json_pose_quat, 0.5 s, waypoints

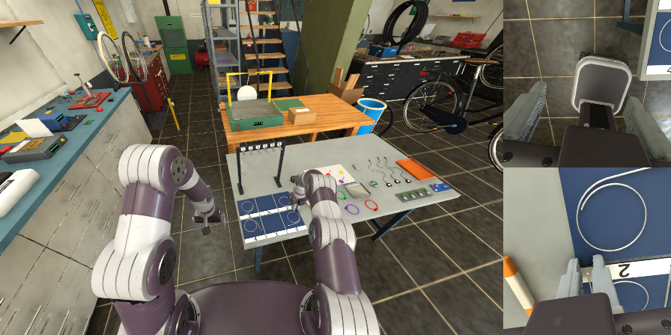R 570 -270 12, -2 -1 -100, -26 97 0, 16. L 380 162 171, 0 0 -100, 0 -100 0, 94. Base. Camera 25 -2 854, 73 -2 -69, -2 -100 0
{"right": {"position": [0.570, -0.270, 0.012], "rotation": [0.011, 0.131, -0.991, 0.003], "gripper": 0.016}, "left": {"position": [0.380, 0.162, 0.171], "rotation": [0.001, 1.000, 0.000, -0.001], "gripper": 0.094}, "base": [0.000, 0.000, 0.000]}

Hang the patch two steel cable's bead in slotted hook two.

{"right": {"position": [0.570, -0.268, 0.030], "rotation": [0.013, 0.136, -0.991, 0.004], "gripper": 0.000}, "base": [0.000, 0.000, 0.001]}
